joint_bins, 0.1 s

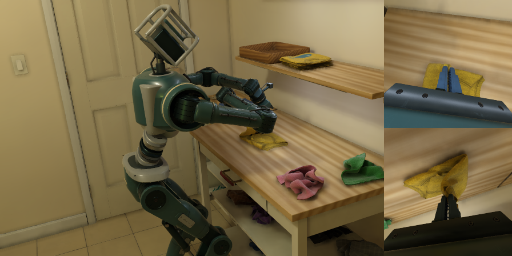R joints 71 11 -83 113 33 -98 97, 444 47 891, 64 10 -77, 1 99 14, 4. L joints 85 18 -91 93 51 -88 -107, 561 53 892, 54 14 -83, -1 -99 -17, 5. Torso joints 328. Base. Camera -388 -1562 1524, 30 89 -33, 93 -35 -9

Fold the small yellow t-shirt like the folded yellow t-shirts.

125 134 128 132 125 133 129 0 128 122 126 123 127 126 128 0 128 128 128 128
